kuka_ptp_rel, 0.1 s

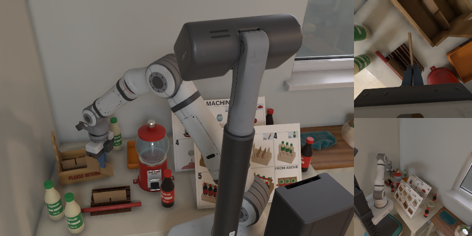R joints -36 34 98 0 48 -9, 508 325 142, 0 0 -100, 71 -70 0, 3. Torso joints 466. Base. Camera -440 413 943, 78 -32 -54, -37 -93 1

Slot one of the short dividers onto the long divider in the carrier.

PTP_REL {A1 0.20, A2 0.87, A3 -2.45, A4 -0.03, A5 1.63, A6 3.68}
GRIP(0.0)
